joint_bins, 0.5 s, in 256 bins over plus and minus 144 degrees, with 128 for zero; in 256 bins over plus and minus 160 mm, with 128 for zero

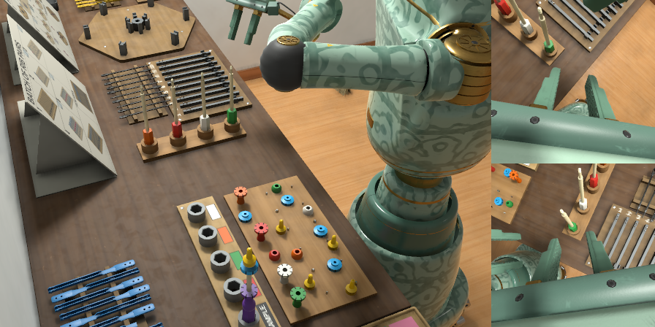R joints 65 58 -47 127 -126 92 -23, 461 -178 1008, 30 46 -84, 83 -55 0, 36. L joints 102 4 -97 120 83 -91 -71, 379 -107 973, 42 -35 -84, -64 -77 0, 36. Torso joints 292. Base. Camera 489 1084 1706, -3 -75 -66, -100 3 0

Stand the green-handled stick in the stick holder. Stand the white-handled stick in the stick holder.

128 128 128 128 128 128 128 83 128 128 128 128 128 128 128 83 128 145 82 137
